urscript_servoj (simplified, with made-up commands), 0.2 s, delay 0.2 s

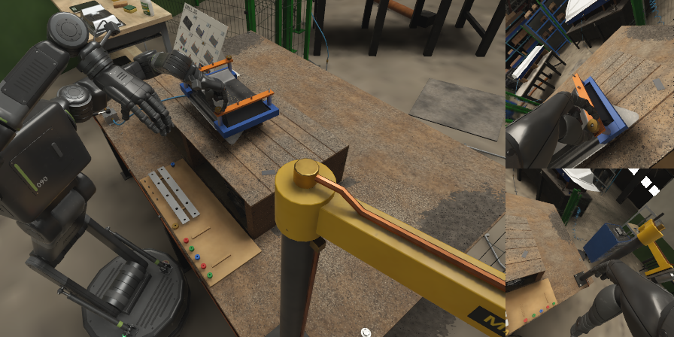R joints 130 2 -80 71 -90 101 -111, 431 71 639, 0 0 -100, 100 0 0, 96, tips 15 -12 123, 21 106 124, 4 106 125, -13 107 122, -28 104 102. L joints 66 79 -45 116 57 -104 73, 406 459 398, 0 0 -100, -67 -74 0, 2, tips 0 -35 124, 29 -60 126, 6 -44 70, -10 -42 62, -21 -40 55. Torso joints 378. Base. Camera 885 -399 1090, -27 63 -73, 94 33 -5
right: servoj([2.2695, 0.0429, -1.3950, 1.2449, -1.5760, 1.7581, -1.9367])
right: rq_move(0)
right: set_thumb([0.015, -0.012, 0.123])
right: set_index([0.021, 0.106, 0.124])
right: set_middle([0.004, 0.106, 0.125])
right: set_ring([-0.013, 0.107, 0.122])
right: set_little([-0.028, 0.104, 0.102])
left: servoj([1.1593, 1.3726, -0.7891, 2.0316, 1.0011, -1.8160, 1.2686])
left: rq_move(249)
left: set_thumb([0.000, -0.035, 0.124])
left: set_index([0.029, -0.060, 0.126])
left: set_middle([0.006, -0.044, 0.070])
left: set_ring([-0.010, -0.042, 0.062])
left: set_little([-0.021, -0.040, 0.055])
set_torso([0.378])
set_base([0.000, 0.000, 0.0000])

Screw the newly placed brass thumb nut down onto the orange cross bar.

left: servoj([1.1587, 1.3732, -0.7893, 2.0320, 1.0015, -1.8150, 1.2684])
left: rq_move(212)
left: set_thumb([0.012, -0.025, 0.124])
left: set_index([0.018, -0.069, 0.126])
set_base([0.000, 0.000, -0.0001])
